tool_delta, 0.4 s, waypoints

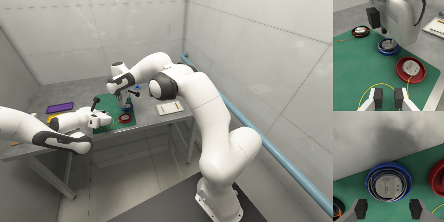R -287 661 826, 0 100 1, -5 1 -100, 58. L -378 621 664, 44 46 78, 87 0 -49, 16. Camera 719, 0 67 74, 100 0 0

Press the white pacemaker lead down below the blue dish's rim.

R496500500500496494493 L500500500
